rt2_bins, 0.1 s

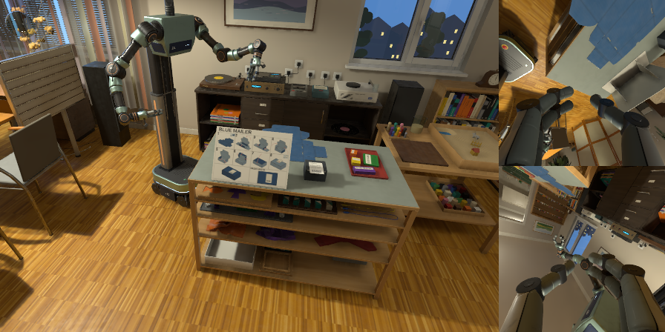R 213 -345 980, 50 86 7, -73 47 -50, 20, tips 0 -19 146, 12 18 147, -12 18 147. L 659 112 1173, 8 -50 -86, 85 -42 32, 24, tips 0 21 145, 12 -20 146, -12 -20 146. Base. Camera 1682 -1631 1754, -42 73 -54, 85 52 3

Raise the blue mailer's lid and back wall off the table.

0 128 128 128 128 128 128 214 128 128 128 128 128 128 128 128 128 128 128 128 128 128 128 206 128 128 128 128 128 128 128 128 128 128 137 126
